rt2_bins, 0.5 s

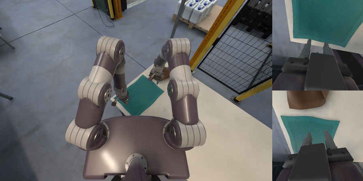R 502 -157 895, -1 0 -100, -49 -87 1, 45. L 329 94 878, 0 0 -100, -70 -72 0, 44. Base. Head 0 62. Camera 8 -1 1666, 47 0 -88, 0 -100 0

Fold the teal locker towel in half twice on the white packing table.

0 141 134 98 128 127 87 133 123 114 106 129 128 124 135 128 128 128 128 128
